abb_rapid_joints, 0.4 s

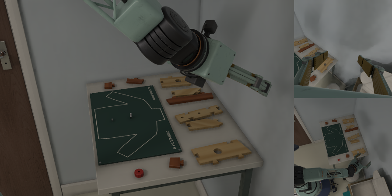R joints 4 6 129 100 25 55, 751 88 444, 71 37 -60, 50 -87 6, 131. Torso joints 80. Base. Camera 359 -657 903, 15 83 -53, 98 -20 -3
MoveAbsJ [4.2,6.5,128.9,99.6,25.1,54.9], vmax, fine, tool0;
g_MoveTo 130.8;
Set_torso [80.4];
Set_base [0.0,0.0,0.0];

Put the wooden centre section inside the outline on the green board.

MoveAbsJ [-6.0,11.7,125.1,96.3,24.2,57.3], vmax, fine, tool0;
g_MoveTo 73.0;
Set_base [0.1,0.0,0.0];
